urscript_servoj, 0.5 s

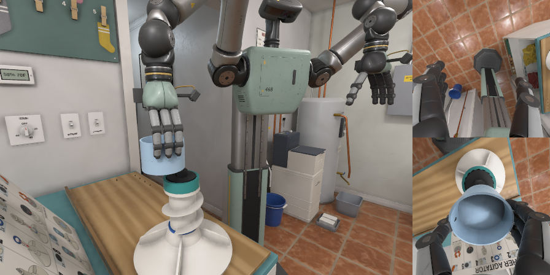R joints 141 2 124 117 36 31 143, 388 -514 316, 0 0 -100, 99 15 0, 97, tips 0 -58 145, 23 52 147, 0 57 147, -23 52 147. L joints 144 37 -115 131 -69 38 -88, 382 153 412, 0 0 -100, 0 -100 0, 126, tips 0 76 145, 23 -74 147, 0 -74 147, -23 -74 147. Torso joints 919. Base. Camera 856 -541 425, -94 28 -20, 28 96 -1
servoj([2.4600, 0.0432, 2.1582, 2.0374, 0.6338, 0.5467, 2.4882]) # right
rq_move(59) # right
set_thumb([0.000, -0.058, 0.145]) # right
set_index([0.023, 0.052, 0.147]) # right
set_middle([0.000, 0.057, 0.147]) # right
set_ring([-0.023, 0.052, 0.147]) # right
servoj([2.5184, 0.6403, -2.0010, 2.2922, -1.2035, 0.6672, -1.5276]) # left
rq_move(0) # left
set_thumb([0.000, 0.076, 0.145]) # left
set_index([0.023, -0.074, 0.147]) # left
set_middle([0.000, -0.074, 0.147]) # left
set_ring([-0.023, -0.074, 0.147]) # left
set_torso([0.919])
set_base([0.000, 0.000, 0.0000])

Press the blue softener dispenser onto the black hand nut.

servoj([2.4628, -0.0103, 2.1954, 2.1273, 0.6388, 0.5017, 2.5071]) # right
rq_move(90) # right
set_thumb([0.000, -0.036, 0.145]) # right
set_index([0.023, 0.040, 0.147]) # right
set_middle([0.000, 0.043, 0.148]) # right
set_ring([-0.023, 0.039, 0.147]) # right
servoj([2.5179, 0.6380, -2.0001, 2.2912, -1.2031, 0.6675, -1.5262]) # left
set_base([0.000, 0.000, 0.0003])
